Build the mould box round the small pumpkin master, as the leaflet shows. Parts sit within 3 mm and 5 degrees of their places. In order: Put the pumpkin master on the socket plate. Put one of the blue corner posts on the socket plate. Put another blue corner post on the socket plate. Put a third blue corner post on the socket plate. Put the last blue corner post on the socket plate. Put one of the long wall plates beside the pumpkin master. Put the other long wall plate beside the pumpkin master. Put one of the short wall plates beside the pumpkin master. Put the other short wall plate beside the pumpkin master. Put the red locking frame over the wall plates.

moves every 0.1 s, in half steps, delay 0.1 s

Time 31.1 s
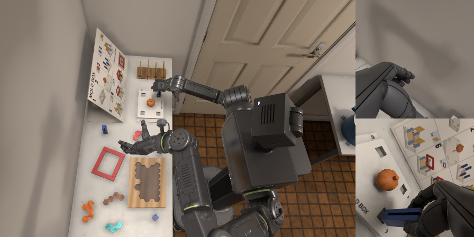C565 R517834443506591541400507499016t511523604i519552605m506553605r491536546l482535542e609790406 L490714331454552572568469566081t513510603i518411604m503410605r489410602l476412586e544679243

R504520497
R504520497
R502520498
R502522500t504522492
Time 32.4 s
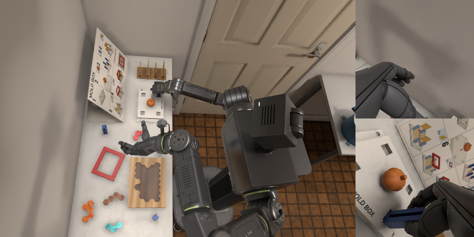C565 R517838442506591542400507499016t509523604i519551605m504553605r491536546l482535542e608791406 L490714331454552572568469566081t513510603i518411604m503410605r489410602l476412586e544679243

R506476501
R504466501
R502458500i499488496m500491496
R502458498
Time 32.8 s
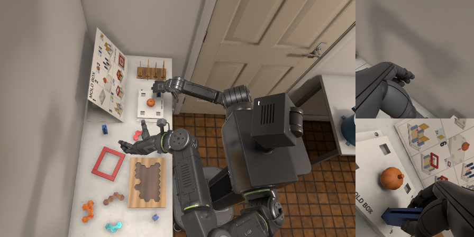C565 R517836443507591541400508499016t516522604i520552605m504550604r491536546l482535542e609791406 L490714331454552572568469566081t513510603i518411604m503410605r489410602l476412586e544679243

R504470497
Rt500523492i498487496
R502498500
R502506498
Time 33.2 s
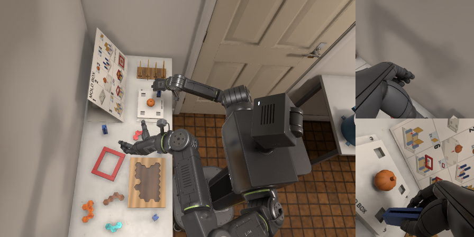C565 R517831443507591541400508499016t516522604i521552606m504551604r491536546l482535542e609790408 L490714331454552572568469566081t513510603i518411604m503410605r489410602l476412586e544679243

R502512498
R502514498
hold
hold
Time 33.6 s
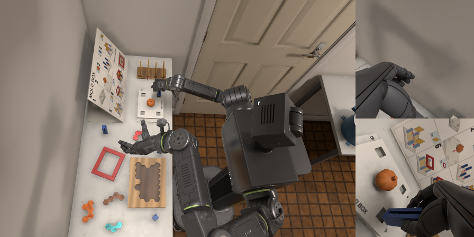C565 R517832443507591541400508499016t515522604i521552606m504551605r491536546l482535542e609790407 L490714331454552572568469566081t513510603i518411604m503410605r489410602l476412586e544679243

hold
Rt500523492i497487495m501492497
hold
hold
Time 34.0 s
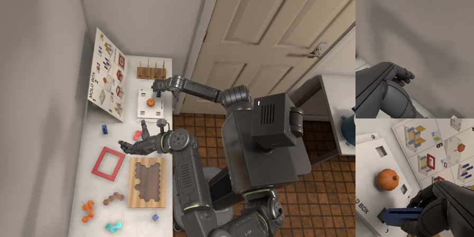C565 R517833443507591541400508499016t515523604i520552606m504551605r491536546l482535542e609790407 L490714331454552572568469566081t513510603i518411604m503410605r489410602l476412586e544679243

R505502497504488507500
R508506498502478512500
R508510498502478512500
R506510499
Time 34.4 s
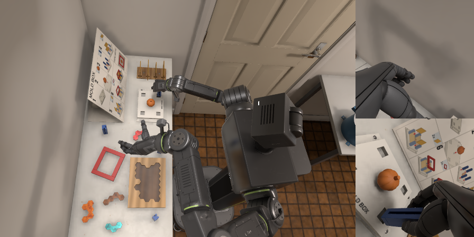C565 R517834443503591542400506495016t514523604i520552606m506552605r491536546l482535542e611789408 L490714331454552572568469566081t513510603i518411604m503410605r489410602l476412586e544679243

R504512499501492504500
R502516498
R502518498
R502520498
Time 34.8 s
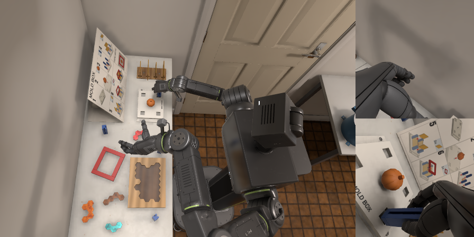C565 R518836443497591542401502488016t514523604i520552606m506552605r491536546l482535542e613787409 L490714331454552572568469566081t513510603i518411604m503410605r489410602l476412586e544679243

R502520498
R504522499
hold
R502518500
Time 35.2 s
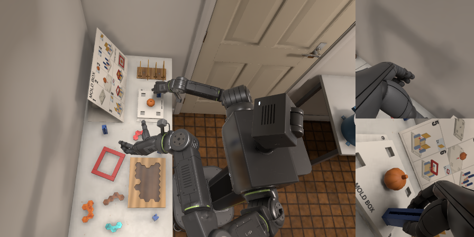C565 R517838443497590543401502488016t511522604i519551605m506551605r491536546l482535542e612788409 L490714331454552572568469566081t513510603i518411604m503410605r489410602l476412586e544679243

hold
hold
R504502497t505523492i499490496m499491496
hold
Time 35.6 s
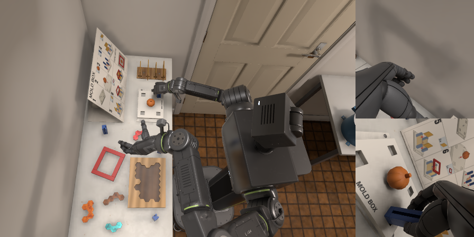C565 R517840443497590543401502488015t511523604i519550605m506551605r491536546l482535542e612788409 L490714331454552572568469566081t513510603i518411604m503410605r489410602l476412586e544679243

hold
R502494498
R502486498
R502478498
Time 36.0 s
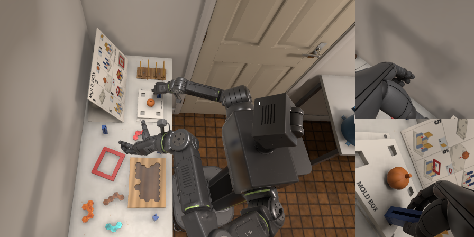C565 R517840443497590543401502488016t511522604i520551605m505551605r491536546l482535542e612788409 L490714331454552572568469566081t513510603i518411604m503410605r489410602l476412586e544679243

R504472499
R504476499
hold
R502494498
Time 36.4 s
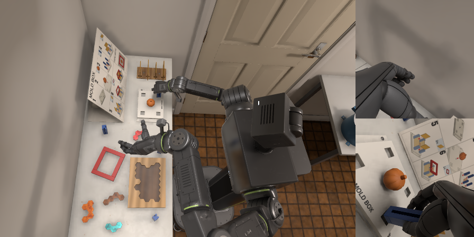C565 R518837443497591542401502488016t512522604i520551605m505551605r491536546l482535542e613787409 L490714331454552572568469566081t513510603i518411604m503410605r489410602l476412586e544679243

R502502498t505524492
R502504498
hold
hold
